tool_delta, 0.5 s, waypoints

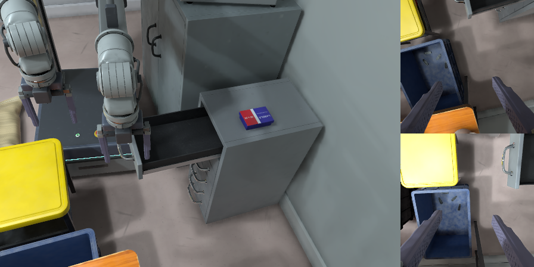R -297 666 567, 0 100 0, 98 0 20, 80. L -105 666 471, 1 100 1, 98 -1 17, 80. Camera 1533, 8 77 64, 99 -10 0

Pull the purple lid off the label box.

R506538499492503514500 L579623492471511543500
